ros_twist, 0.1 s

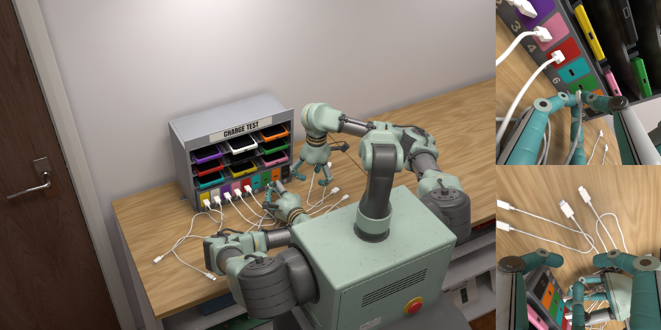R 533 -182 89, 1 0 -100, -67 75 0, 48, tips 0 -32 132, 27 16 133, -28 16 132. L 589 -67 49, 99 0 -12, 12 0 99, 3, tips 0 12 145, 5 -6 143, -4 -6 144. Base. Camera -544 495 1253, 69 -30 -66, -42 -91 -3

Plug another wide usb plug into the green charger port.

right_twist: {linear: {x: 0.000, y: 0.000, z: 0.000}, angular: {x: 0.00, y: 0.00, z: 0.00}}
right_gripper: {position: 0.047}
right_thumb: {thumb_x: 0.000, thumb_y: 0.000, thumb_z: 0.000}
right_index: {index_x: 0.000, index_y: 0.000, index_z: 0.000}
right_middle: {middle_x: 0.000, middle_y: 0.000, middle_z: 0.000}
left_twist: {linear: {x: 0.034, y: -0.002, z: -0.002}, angular: {x: 0.00, y: 0.00, z: 0.00}}
left_gripper: {position: 0.044}
left_thumb: {thumb_x: 0.000, thumb_y: 0.000, thumb_z: 0.000}
left_index: {index_x: 0.000, index_y: 0.000, index_z: 0.000}
left_middle: {middle_x: 0.000, middle_y: 0.000, middle_z: 0.000}
cmd_vel: {linear: {x: 0.000, y: 0.000}, angular: {z: 0.00}}
